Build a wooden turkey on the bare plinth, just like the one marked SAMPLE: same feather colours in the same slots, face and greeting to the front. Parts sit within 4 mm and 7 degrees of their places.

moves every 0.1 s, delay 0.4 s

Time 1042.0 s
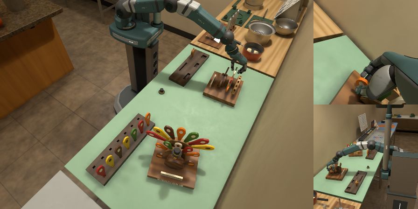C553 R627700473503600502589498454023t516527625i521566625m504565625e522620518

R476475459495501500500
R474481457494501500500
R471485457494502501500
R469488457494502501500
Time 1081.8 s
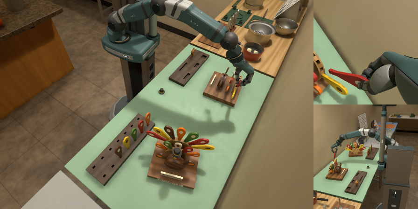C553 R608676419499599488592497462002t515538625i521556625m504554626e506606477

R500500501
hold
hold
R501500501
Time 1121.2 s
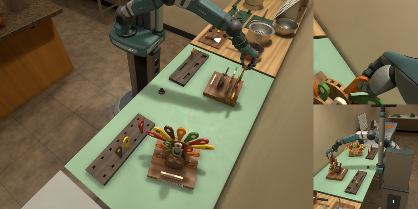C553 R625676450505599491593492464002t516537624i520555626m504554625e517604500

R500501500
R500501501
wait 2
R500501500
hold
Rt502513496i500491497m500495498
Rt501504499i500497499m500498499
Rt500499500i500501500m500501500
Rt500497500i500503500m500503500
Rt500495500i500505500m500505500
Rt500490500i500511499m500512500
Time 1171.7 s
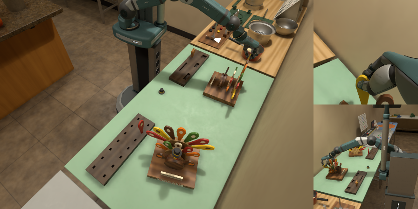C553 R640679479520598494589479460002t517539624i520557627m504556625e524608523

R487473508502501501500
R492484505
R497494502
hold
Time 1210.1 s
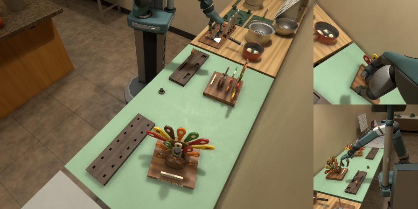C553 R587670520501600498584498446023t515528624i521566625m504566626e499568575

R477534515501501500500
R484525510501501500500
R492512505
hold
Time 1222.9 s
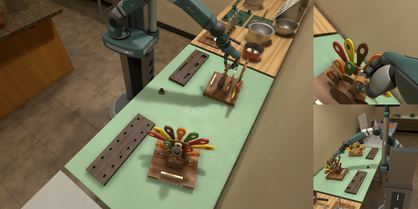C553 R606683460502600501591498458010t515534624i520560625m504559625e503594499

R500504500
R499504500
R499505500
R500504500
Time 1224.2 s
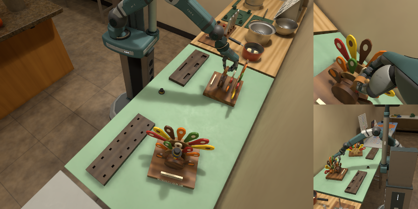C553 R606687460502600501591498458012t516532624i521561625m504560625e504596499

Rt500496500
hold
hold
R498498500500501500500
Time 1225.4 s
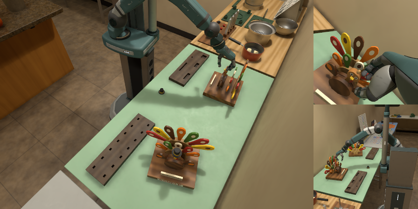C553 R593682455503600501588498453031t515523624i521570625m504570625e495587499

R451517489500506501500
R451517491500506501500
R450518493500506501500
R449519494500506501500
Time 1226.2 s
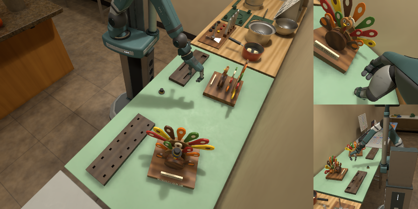C553 R551696447502600500578499438031t515523624i521570625m504570625e479577496

R452520504500507501500
R453519506500507501500
R457518507500506501500
R463515507500505501500
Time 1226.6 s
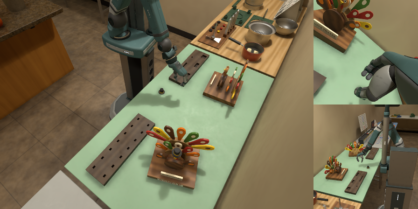C553 R530705447501600500572499431031t515523624i521570625m504570625e474576495

R477510504500503501500
hold
hold
hold
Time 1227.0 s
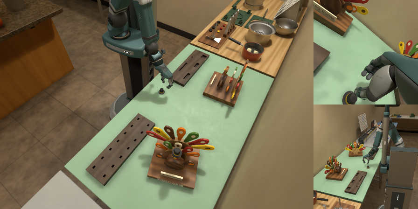C553 R513712451501600500565500424031t515523624i521570625m504570625e472576491

hold
R499514500t500494500i500506500m501506500
R499528500t500493500i500508500m501507500
R499531499
R500524499
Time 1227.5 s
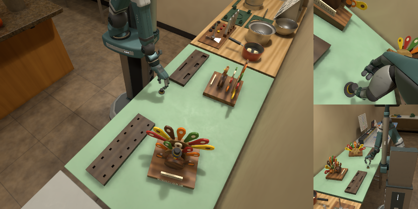C553 R511713451500600500565500424031t515523624i521570625m504570625e472576490

R499513501
R499504501t500499500
hold
R500500500
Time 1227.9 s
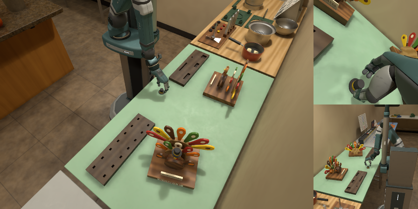C553 R510723450500600500565500424045t515517624i521577625m504577625e479585482

Rt500507500i500494500m500494500
Rt500512500i500488500m500488500
Rt500512500i500488500m500488500
Rt500502500i500497500m500498500
Rt500506498i500496499m500499499
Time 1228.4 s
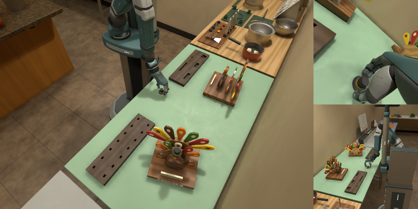C553 R510726451500600500565500424044t515518625i521576625m505576625e480586481

Rt500504500i500495500m500496500
Rt500503500i500496500m500496500
Rt500497500i500501500m500496500
Rt500506498i500497498m500500499
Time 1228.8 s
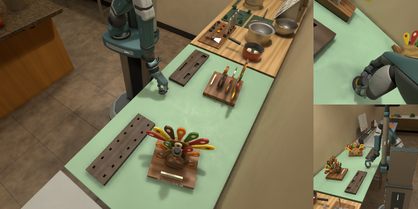C553 R510726451500600500565500424025t515527624i521567625m505567625e480586481

Rt501514496i500492498m500498499
Ri500492498
R500496500m500497499
R500492500i500492498m500495498
R500487500
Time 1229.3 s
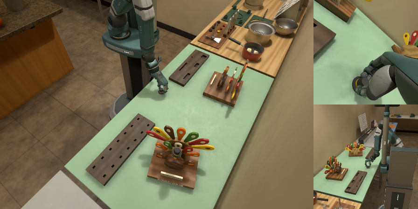C553 R510726451500600500565500424020t515529624i521563625m504565625e480586481

R499484500t501512497
R500481500
R500480500t501513496i499491497
R500487500t502514496m500495498
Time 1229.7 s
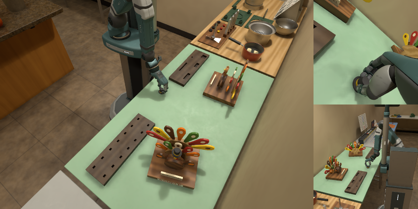C553 R510723451500600500565500424018t515531624i521563625m504565625e478583483

Ri499490497
R500500500m500494498
Rt502515496
hold
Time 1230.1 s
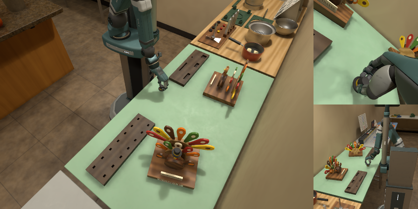C553 R510715451500600500565500424017t515531624i522562625m504565625e473578489

hold
hold
hold
hold
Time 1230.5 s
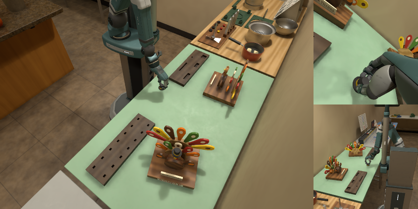C553 R510715451500600500565500424017t515531624i521562625m504564625e473578489

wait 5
R511488497500498500500
R523477494500497500500
R534473492500495499500
R542474492500494499500
R547475493500494499500
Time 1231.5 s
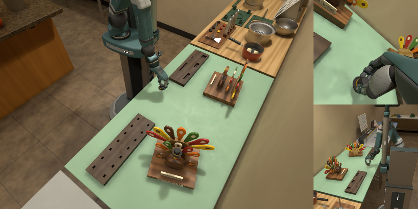C553 R511715451500600500565500424017t516531624i521562625m504564625e472577490

R549475495500494499500
R548476498500494499500
R549477500500494499500
R549477502500494498500
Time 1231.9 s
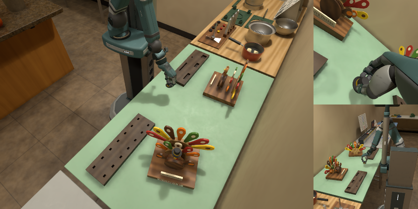C553 R526704447501600500571500429017t516531624i521562625m504564625e472574496

R549477504500494499500
R549478506500494499500
R549478507500495499500
R549479509501495498500
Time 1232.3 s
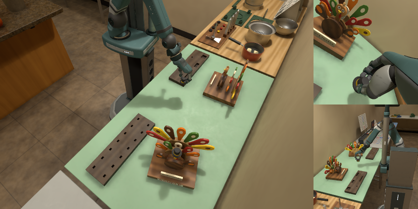C553 R547693446502600500577499436017t516531624i521562625m504564625e476575498

R549478511500495498500
R548479513500494499500
R548479515500494499500
R547480516500495499500
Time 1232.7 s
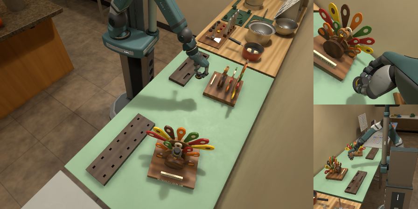C553 R568684448503600501582499443017t516531624i521562625m504564625e483578499

R545480517500495499500
R541482517500495499500
R535485516500496499500
R520491510
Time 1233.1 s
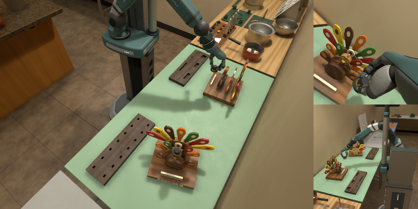C553 R588675453503600502586498450017t516531624i521562625m504564625e491583500

R507496504
R500499501500500499500
hold
R500501501
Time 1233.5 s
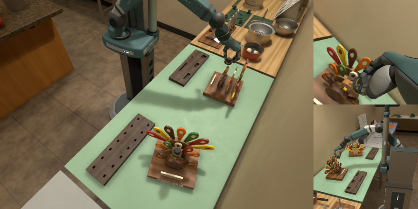C553 R605668459504600503590498456017t516531624i521562625m504564625e498589501

R500508500500501499500
R499516500
R499517500
R500514500
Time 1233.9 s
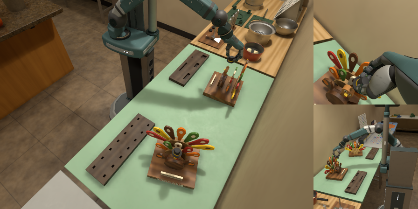C553 R605668460504600503590497456017t516531624i521562625m504564625e498589501

R500508500
hold
hold
hold
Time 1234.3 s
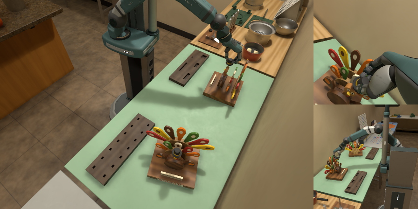C553 R605673460505600503589497455017t516531624i521562625m504564625e499590500

R500501500
R500502500
R500503500501500501500
R500503500
R500503500
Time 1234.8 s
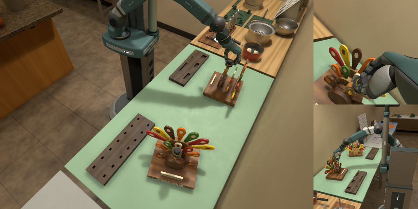C553 R605675460505600503589497455017t516531624i521562625m504564625e500591500

R499503500
R499503500
R500504500
R500504500
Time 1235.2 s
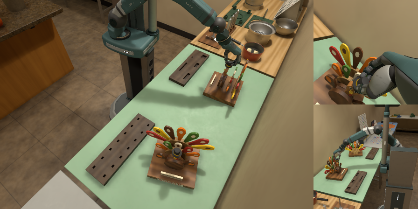C553 R605677460504600503589498455017t516531624i521562625m504564625e500591500

R500504500
R499505500
R499505501500500499500
R499504501
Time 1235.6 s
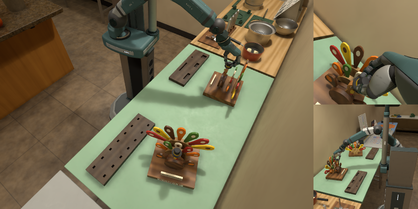C553 R605678460504600503589498455017t516531624i521562625m504564625e501592500

hold
hold
hold
Rt501508498i500495499m500497499
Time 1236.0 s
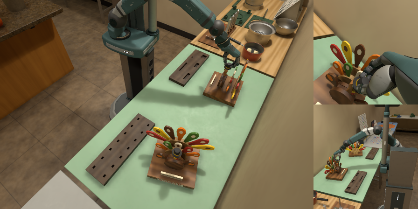C553 R605680460505600503589497455017t516531624i521562625m504564625e501592500

Rt500499500i500499500m500499500
Rt500498500i500502500m500502500
Rt500496500i500504500m500504500
Rt500490500i500511500m500511500
Rt500484500i500515500m500515500
Rt500488500m500510500
Rt500494500
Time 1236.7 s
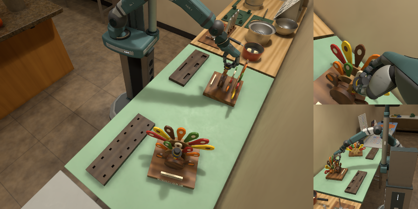C553 R605680460505600503589497455021t516529624i522564625m504565625e501592500

Ri499501500
hold
R499493500
R498481500
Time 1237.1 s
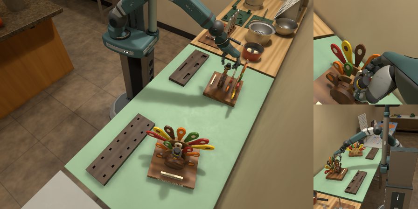C553 R605680460505600503589497455049t516515624i522579625m504579625e501592500

R493470503
R485465506
R477465510
R470467512
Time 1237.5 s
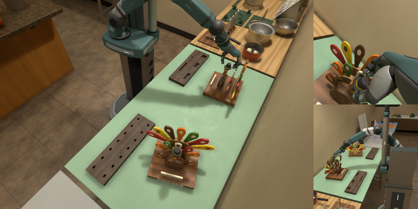C553 R605677460505600503589497455050t516514624i521579625m504579625e500591500

R467471513
R466474513
R467476513500500501500
R470479512
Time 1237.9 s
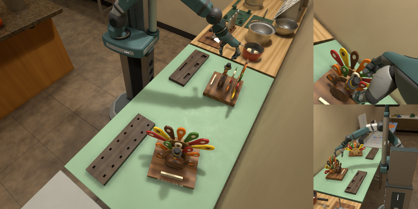C553 R596662464506600503589496455050t516514624i521579625m504579625e489580505

R478485509
R490493504
hold
hold
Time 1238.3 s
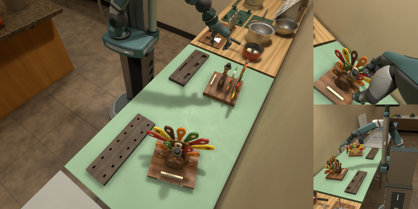C553 R582652469506600503589496455050t516514624i521579625m504579625e475571511

hold
hold
hold
hold
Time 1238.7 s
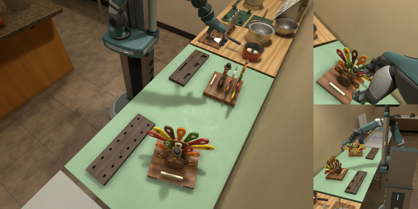C553 R580650470505600503589497455050t516514624i521579625m504579625e473570512

hold
hold
hold
hold
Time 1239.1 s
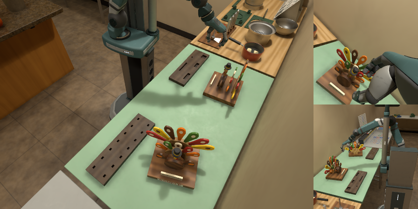C553 R579650470505600503589497455050t516514624i521579625m504579625e473570512

hold
hold
hold
hold
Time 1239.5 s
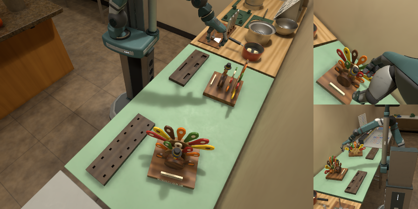C553 R579650470505600503589497455050t516514624i521579625m504579625e473570512

hold
hold
hold
hold
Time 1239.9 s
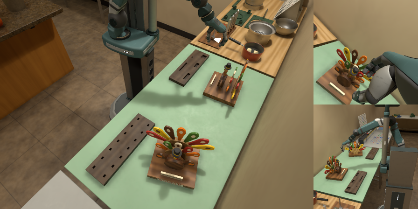C553 R579650470505600503589497455050t516514624i521579625m504579625e473570512

done
